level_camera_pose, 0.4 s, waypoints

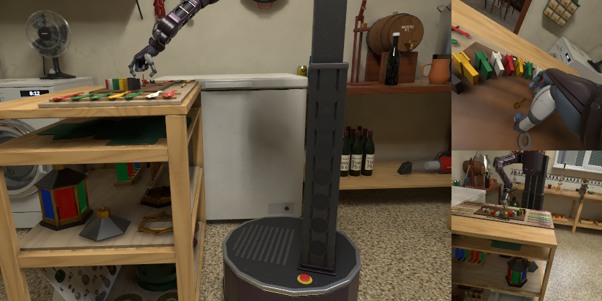R -317 52 1271, -4 99 -17, -98 0 22, 38, tips 13 4 97, 13 73 96, 5 37 63, -8 34 55, -18 32 50. Base. Camera 944, -1 27 96, 100 2 0
R421513568496599483402500522038t500500500i500500500m500500500r500500500l500500500 B500500500

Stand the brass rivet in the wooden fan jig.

R421516568496599483402500522027t501508494i501492495m500499499
